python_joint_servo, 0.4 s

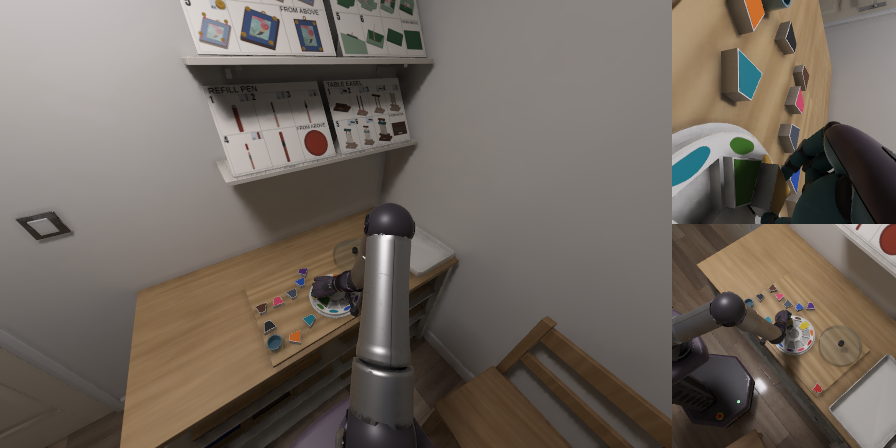R joints 39 53 9 105 -90 -40 -24, 553 -140 60, 59 -17 -79, 28 96 0, 21, tips 15 21 124, 15 69 125, 6 45 63, -10 43 56, -22 42 51. Torso joints 729. Base. Camera 18 107 831, 69 -41 -59, -51 -86 0
arm.servo_j([0.678, 0.925, 0.151, 1.836, -1.566, -0.693, -0.411])
arm.gripper.move(0.021)
arm.move_thumb(0.015, 0.021, 0.124)
arm.move_index(0.015, 0.069, 0.125)
arm.move_middle(0.006, 0.045, 0.063)
arm.move_ring(-0.010, 0.043, 0.056)
arm.move_little(-0.022, 0.042, 0.051)
torso.move(0.729)
base.move(0.000, 0.000, 0.000)

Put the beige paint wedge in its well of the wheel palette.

arm.servo_j([0.678, 0.943, 0.152, 1.830, -1.554, -0.691, -0.430])
arm.gripper.move(0.006)
arm.move_thumb(0.016, 0.039, 0.120)
arm.move_index(0.017, 0.051, 0.120)
arm.move_little(-0.021, 0.041, 0.051)
